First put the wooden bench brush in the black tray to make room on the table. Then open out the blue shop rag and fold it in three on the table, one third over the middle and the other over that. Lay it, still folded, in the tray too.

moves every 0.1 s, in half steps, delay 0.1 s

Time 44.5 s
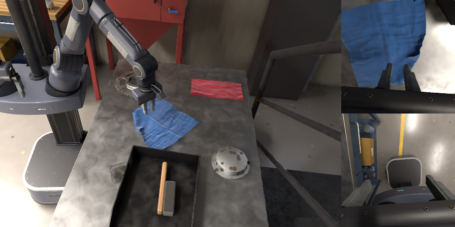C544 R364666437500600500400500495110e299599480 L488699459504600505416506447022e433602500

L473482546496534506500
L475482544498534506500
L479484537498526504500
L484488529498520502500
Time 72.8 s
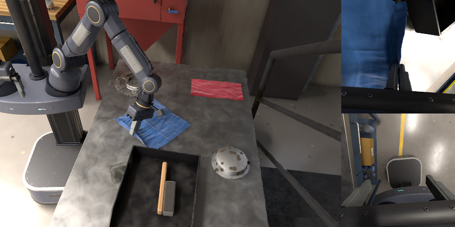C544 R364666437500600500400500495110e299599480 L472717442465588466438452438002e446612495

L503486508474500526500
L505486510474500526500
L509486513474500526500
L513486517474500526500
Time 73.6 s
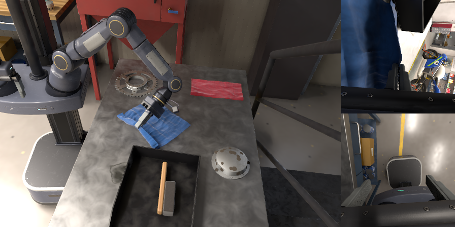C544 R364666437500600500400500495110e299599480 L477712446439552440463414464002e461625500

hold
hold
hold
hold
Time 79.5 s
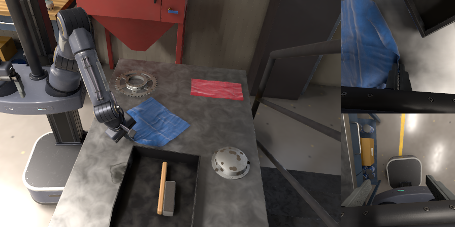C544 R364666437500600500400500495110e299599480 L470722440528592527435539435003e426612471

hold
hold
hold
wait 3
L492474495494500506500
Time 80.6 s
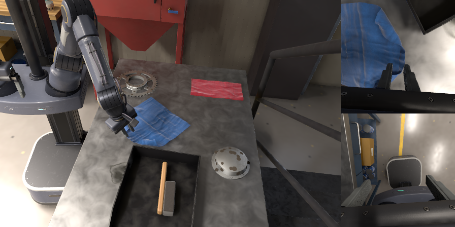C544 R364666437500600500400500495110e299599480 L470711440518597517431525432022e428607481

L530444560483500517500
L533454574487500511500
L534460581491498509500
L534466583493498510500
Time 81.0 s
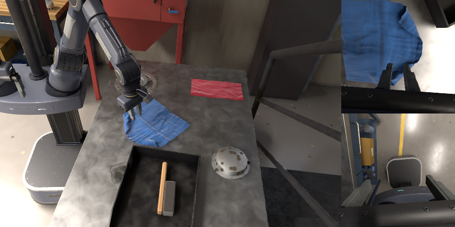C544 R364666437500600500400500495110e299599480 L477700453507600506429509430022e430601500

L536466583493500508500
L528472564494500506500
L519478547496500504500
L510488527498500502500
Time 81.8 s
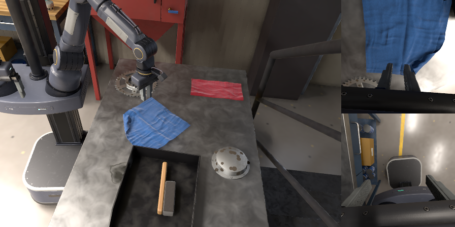C544 R364666437500600500400500495110e299599480 L485693470500600500429500430022e428599512

L516520507
L533542512
L547560517
L555570520500500500503
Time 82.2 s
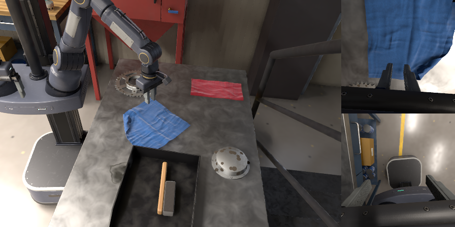C544 R364666437500600500400500495110e300599480 L492702472500600500429500430025e433602504

L559574522
L555574520
L535566514
L516554507
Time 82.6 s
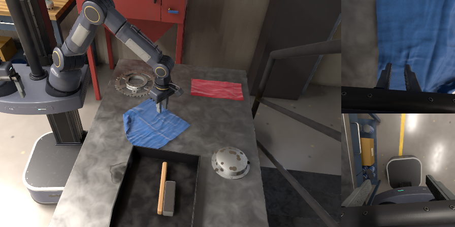C544 R364666437500600500400500495110e299599480 L503718476499600500429500430025e444611494

L504536502
L500522502
L498510502
hold
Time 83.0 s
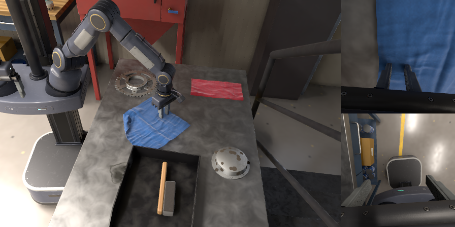C544 R364666437500600500400500495110e299599480 L504724476500600500429500430025e447614492

L498500502500500500497
hold
hold
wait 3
L507500509
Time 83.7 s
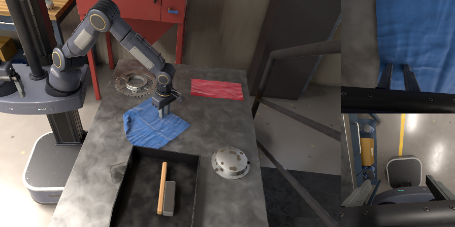C544 R364666437500600500400500495110e299599480 L504724476500600500429500430022e447614492

L524502524500500500503
L536502535
L538502537
L528502528
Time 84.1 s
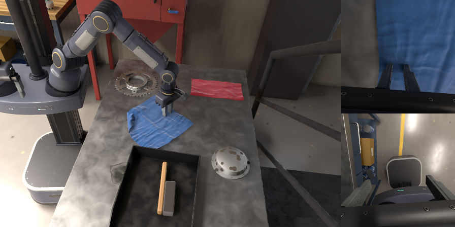C544 R364666437500600500400500495110e299599480 L510724481500600500429500430025e451617492

L511502515500500500497
hold
hold
L496502504500500500496
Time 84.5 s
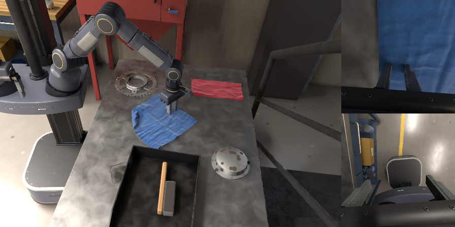C544 R364666437500600500400500495110e299599480 L513724483500600500429500430025e452617493

L496502502
L496502502500500500503
hold
hold
L494474500500502500500
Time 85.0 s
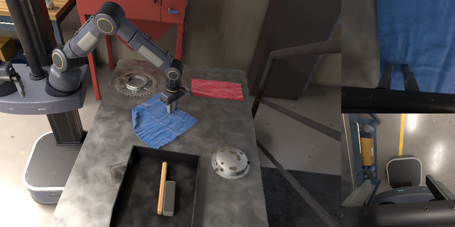C544 R364666437500600500400500495110e299599480 L513724483500600500429500430021e451617493

L486452497500506500500
L463450485500516500500
L440460474500526500500
L432468469500530500500
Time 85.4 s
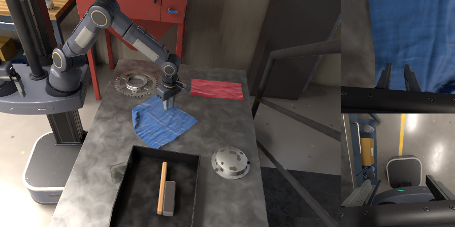C544 R364666437500600500400500495110e299599480 L508716481500600500423500436024e447612495

L430474469500532500500
L430476467500534500500
L430476467500534500500
L432476469500532502500
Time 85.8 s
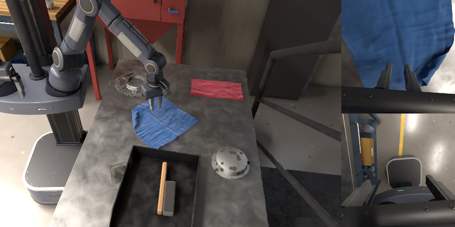C544 R364666437500600500400500495110e299599480 L493710473501600500409501458024e437604501

L436478471500530502500
L446482476500524500500
L459486483500518500500
L479492490
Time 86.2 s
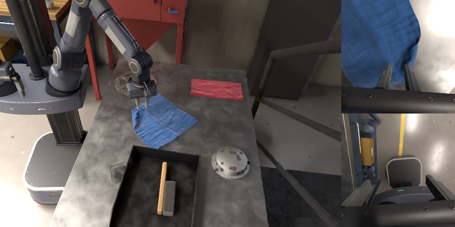C544 R364666437500600500400500495110e299599480 L479706467501600500402501478024e431600508

hold
L498498502
L498498502500500500500
L496502502500502500538
L486518497500506500500
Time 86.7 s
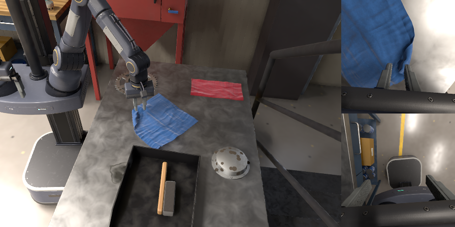C544 R364666437500600500400500495110e299599480 L478706467500600500402500480024e431600508

L476538494500508500500
L470554492500510500500
L474558492500510500500
L484548497
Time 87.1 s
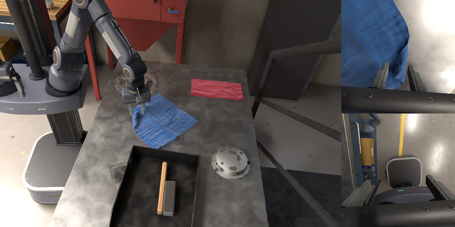C544 R364666437500600500400500495110e300599480 L474713465500600500401500485045e432601504

L492534501
L496522502
L498514502
L500506502
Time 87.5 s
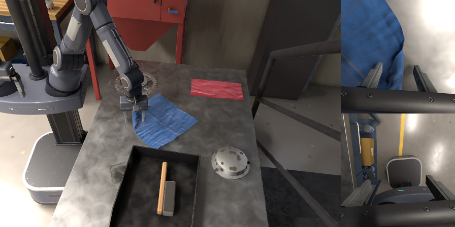C544 R364666437500600500400500495110e299599480 L472722464500600500401500487062e435604499

hold
L498498502
hold
L494498502
L478498500
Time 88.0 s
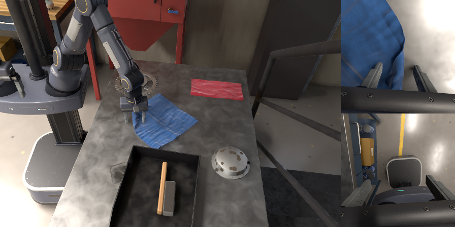C544 R364666437500600500400500495110e299599480 L472723464500600500401500487062e436604498

L460498501
L452496503
L450496502
L452498503
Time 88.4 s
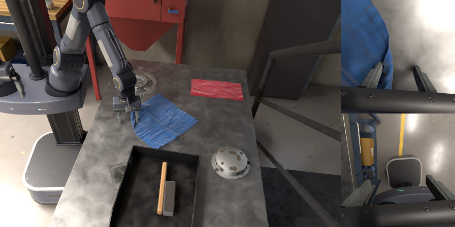C544 R364666437500600500400500495110e299599480 L464723464500600500401500487062e433602500

L456498503
L472498502
hold
hold
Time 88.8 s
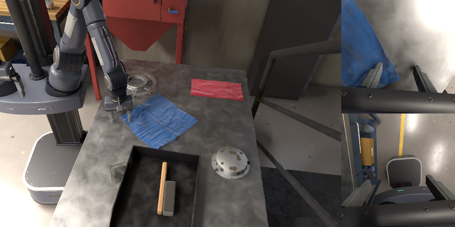C544 R364666437500600500400500495110e299599480 L457723465500600500401500487062e431601503

hold
hold
L479486511
L461476519
L459490519
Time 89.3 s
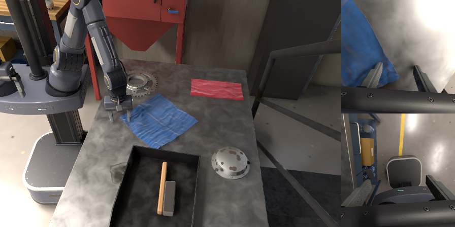C544 R364666437500600500400500495110e299599480 L455722465500600500401500487062e430600505

L467510514
L481518509
L490516503
L496508502
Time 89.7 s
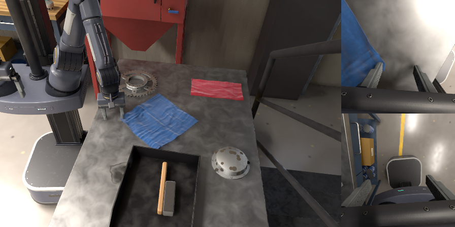C544 R364666437500600500400500495110e300599480 L449723468500600500401500487062e429599508

hold
L498502502
hold
L498498502
L502474498500496500500
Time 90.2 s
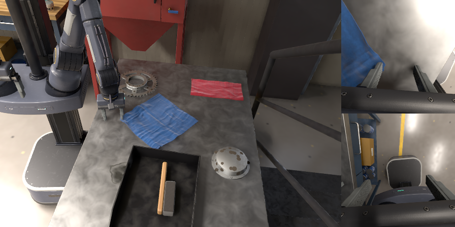C544 R364666437500600500400500495110e300599480 L448724468500600500401500487062e429599507

L511450493500490500500
L525444486498480500500
L540452477500470500500
L544460471500466500500
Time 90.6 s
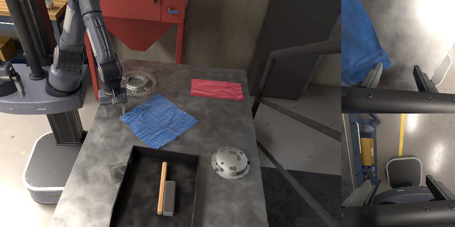C544 R364666437500600500400500495110e300599480 L453714466501600500403500476062e427598513

L544462471500464500500
L544462473500464500500
L544460471500464500500
L544462473500466500500
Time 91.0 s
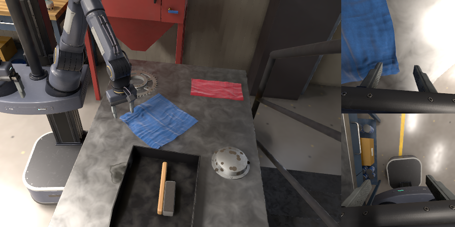C544 R364666437500600500400500495110e300599480 L463706459500600500413500451062e428599510

L544462473500466500500
L536468478498472500500
L523476484498480500500
L511486493500488498500
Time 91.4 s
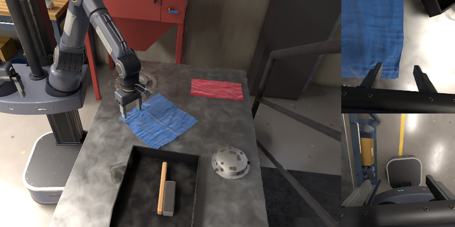C544 R364666437500600500400500495110e299599480 L472699453500600500427500432062e429600506

L502496498
hold
hold
L501524492500502500474
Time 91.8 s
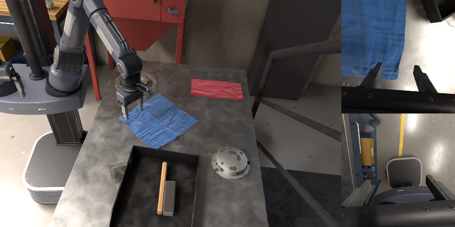C544 R364666437500600500400500495110e299599480 L473698452500600500429500429062e429600504

L505554480
L508578472500500500500
L508586474
L503574486
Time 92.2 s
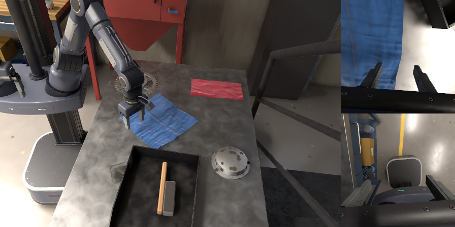C544 R364666437500600500400500495110e300599480 L474711447500600501429501430057e432603495

L498558498
L498540502
L498524502
L498510502
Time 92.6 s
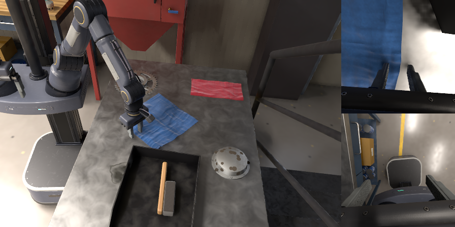C544 R364666437500600500400500495110e299599480 L475723446500600500429500430036e436609486

L498502502
hold
hold
L498502502500500500464
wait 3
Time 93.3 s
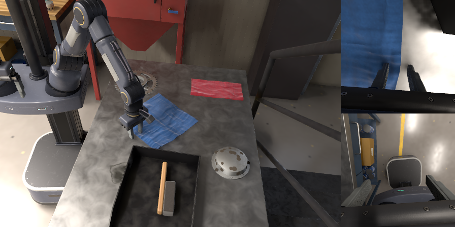C544 R364666437500600500400500495110e299599480 L475724446501600501429501430036e437609486

hold
hold
hold
hold
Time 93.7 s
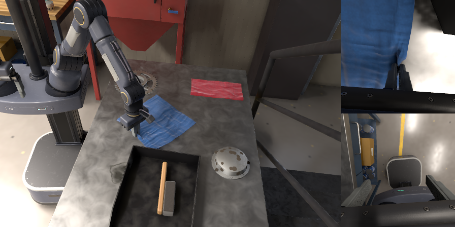C544 R364666437500600500400500495110e300599480 L475724446501600501429501430002e437609486

hold
hold
hold
L496500502489500511500
L496496502481500521500
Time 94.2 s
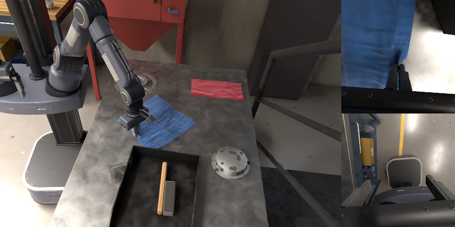C544 R364666437500600500400500495110e299599480 L475724446500600500429499430002e437609486

L498494504476500524500
L500492504474500526500
L500488504472500526500
L500486504472500526500
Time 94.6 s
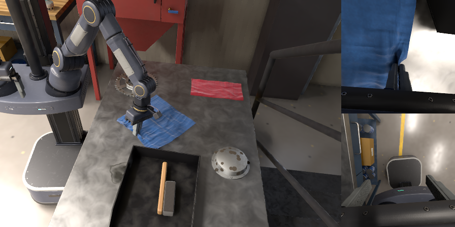C544 R364666437500600500400500495110e299599480 L475723446481596482432474432002e443610492

L502486504472500526500
L506488506472500528500
L507488511472500528500
L511490515472500526500
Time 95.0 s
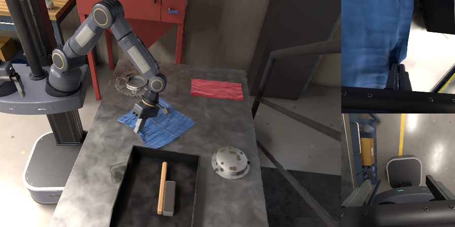C544 R364666437500600500400500495110e299599480 L476720448460583461441444442002e452616498

L515490519472500526500
L519490521474500526500
L524492530478500523500
L526494532483500515500
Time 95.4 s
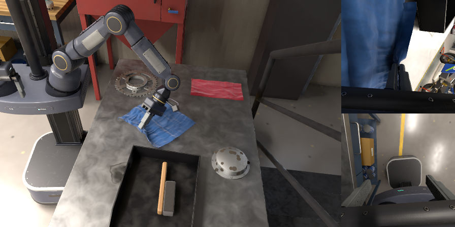C544 R364666437500600500400500495110e299599480 L480719451447567448452426453002e459622501

L518496523489500509500
hold
hold
hold
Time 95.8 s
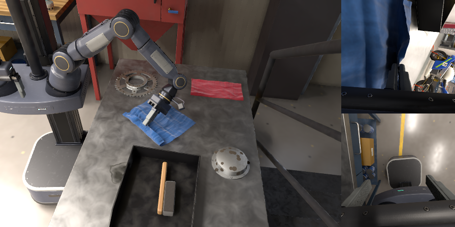C544 R364666437500600500400500495110e299599480 L484718455443560444457420458002e463627503

hold
hold
hold
hold
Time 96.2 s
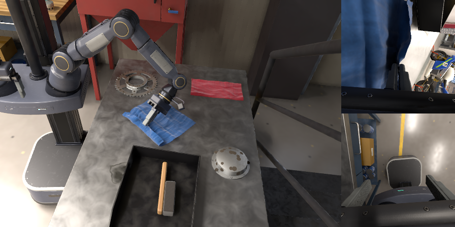C544 R364666437500600500400500495110e299599480 L484718455443560444457420458002e463627503

hold
hold
hold
hold
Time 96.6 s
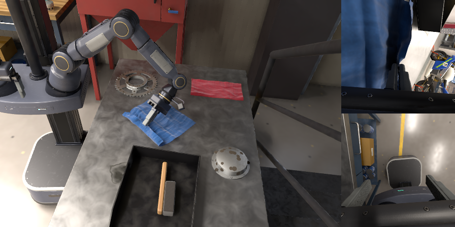C544 R364666437500600500400500495110e299599480 L484718455443561444457420458002e463627503

hold
L511498515502500498500
L524500528504500496500
L528500532
L522500526502500498500
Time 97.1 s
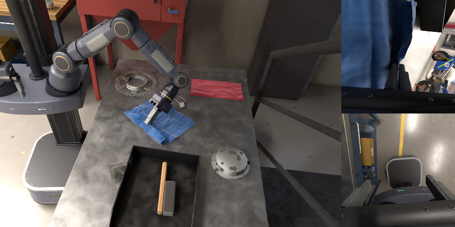C544 R364666437500600500400500495110e299599480 L487718458444562445456422456002e464628503

L513500517
L504498506500500498500
hold
hold
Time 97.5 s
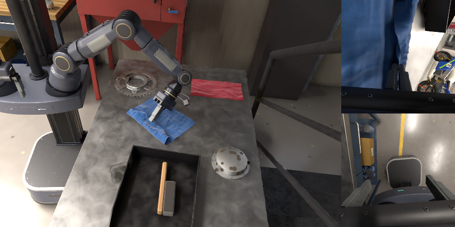C544 R364666437500600500400500495110e299599480 L490719461445564446455423455002e465629504

hold
L498498502500500500520
hold
hold
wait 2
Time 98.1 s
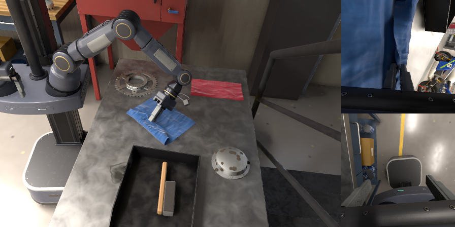C544 R364666437500600500400500495110e299599480 L490719461445564446455423455022e465629504

hold
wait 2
L508486503507500492516
L518474503513500485500
L522472498519500481500
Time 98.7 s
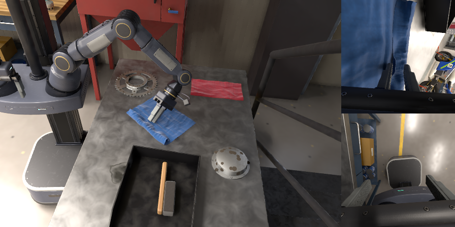C544 R364666437500600500400500495110e299599480 L492717461448568448452426453022e462626504

L523474490521500479500
L523476482524500478500
L523482480524500476500
L524484476522500475500
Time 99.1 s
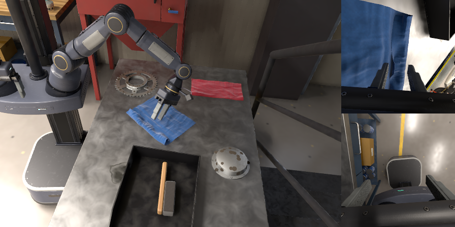C544 R364666437500600500400500495110e299599480 L496712459458581459443441443038e458621501

L522484473522500477500
L520486469524500478500
L520490465524500476500
L521496461522500477500
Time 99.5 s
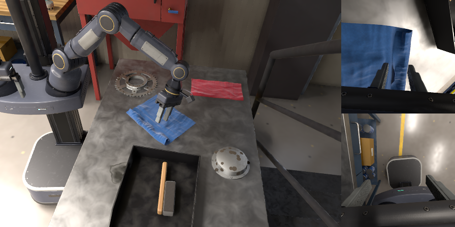C544 R364666437500600500400500495110e299599480 L502709451476594477433466434038e452618493

L521498457522500477500
L517498463519500481500
L510498471513500485500
L505498488507500490500
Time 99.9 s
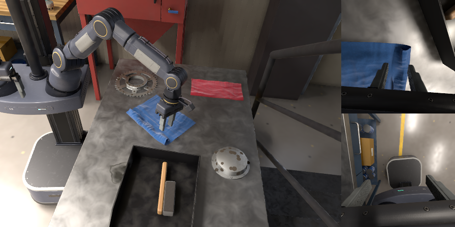C544 R364666437500600500400500495110e299599480 L506709443489599490430485431038e451620486

L500498498
hold
hold
L489514515504500494494
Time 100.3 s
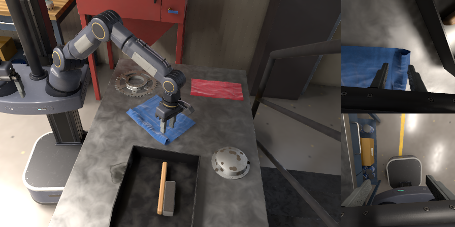C544 R364666437500600500400500495110e299599480 L507709442493600493429491430038e450620484

L482532529511500491500
L480542531513500489500
L482546527511500489500
L489538517
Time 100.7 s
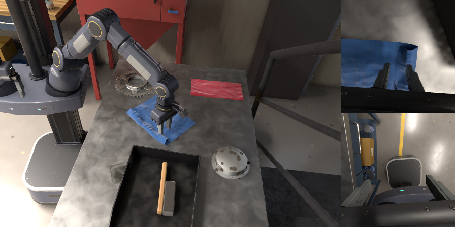C544 R364666437500600500400500495110e299599480 L504717447500600501429501430032e448618484

L493528508
L498520504
L498514504
L498506502
